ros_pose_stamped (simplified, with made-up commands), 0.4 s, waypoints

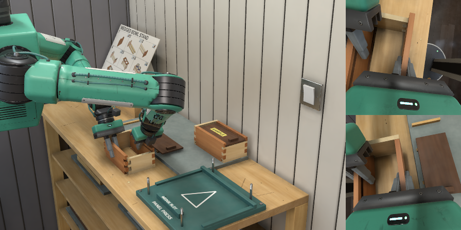R 498 91 51, -10 59 -80, 98 18 1, 12. L 390 80 43, 8 -49 -87, -99 -16 0, 12. Base. Camera 46 -1525 861, 31 87 -38, 94 -35 -2
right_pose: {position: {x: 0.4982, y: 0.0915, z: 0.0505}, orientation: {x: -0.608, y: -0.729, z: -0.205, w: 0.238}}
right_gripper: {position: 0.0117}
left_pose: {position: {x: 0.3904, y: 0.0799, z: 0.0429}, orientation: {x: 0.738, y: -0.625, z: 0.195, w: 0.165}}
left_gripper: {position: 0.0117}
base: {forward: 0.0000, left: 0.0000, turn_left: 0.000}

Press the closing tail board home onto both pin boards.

right_pose: {position: {x: 0.4988, y: 0.0913, z: 0.0505}, orientation: {x: -0.609, y: -0.728, z: -0.205, w: 0.238}}
right_gripper: {position: 0.0000}
left_pose: {position: {x: 0.3995, y: 0.0812, z: 0.0421}, orientation: {x: 0.738, y: -0.625, z: 0.196, w: 0.164}}
left_gripper: {position: 0.0001}
base: {forward: 0.0001, left: -0.0001, turn_left: 0.000}
